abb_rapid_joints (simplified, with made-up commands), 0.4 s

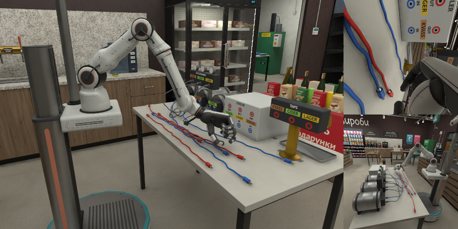R joints 23 45 110 34 -43 -64, 664 -358 861, 10 -77 -63, 99 13 0, 14, tips 24 41 155, 24 92 157, 9 62 105, -14 57 94, -30 55 84. Torso joints 591. Base. Camera 108 -1267 1362, 27 91 -32, 96 -29 -1
MoveAbsJ [23.0,45.5,110.0,34.2,-42.7,-63.9], v10, fine, tool0;
g_MoveTo 14.2;
Set_thumb [23.9,41.3,154.6];
Set_index [24.4,91.7,156.5];
Set_middle [8.9,62.0,105.4];
Set_ring [-14.1,56.9,93.9];
Set_little [-30.3,55.3,84.5];
Set_torso [590.7];
Set_base [0.0,0.0,0.0];

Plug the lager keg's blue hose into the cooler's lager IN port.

MoveAbsJ [22.4,49.6,109.0,35.2,-47.6,-62.1], v80, fine, tool0;
g_MoveTo 13.9;
Set_thumb [23.9,41.1,154.6];
Set_index [24.0,91.7,156.4];
Set_middle [9.0,61.5,104.9];
Set_ring [-14.2,56.9,93.8];
Set_little [-29.9,55.3,84.3];
